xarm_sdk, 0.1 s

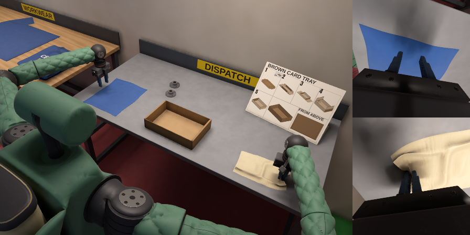R 725 -559 16, 0 2 -100, -13 99 2, 6. L 762 577 66, -1 0 -100, 100 5 -1, 45. Base. Camera -215 -585 1054, 64 41 -65, 55 -83 2
right.set_servo_cartesian([724.8, -559.4, 15.7, 178.8, -0.1, -172.5])
right.set_gripper_position(47)
left.set_servo_cartesian([761.8, 577.3, 65.8, -179.7, 0.0, 92.9])
left.set_gripper_position(348)
base.move(0.0, 0.0, 0.0)

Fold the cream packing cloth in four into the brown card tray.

right.set_servo_cartesian([723.8, -559.4, 27.0, 179.3, -0.2, -172.5])
right.set_gripper_position(48)
left.set_servo_cartesian([761.7, 577.3, 65.9, -179.7, 0.0, 92.9])
base.move(0.1, -0.1, 0.0)
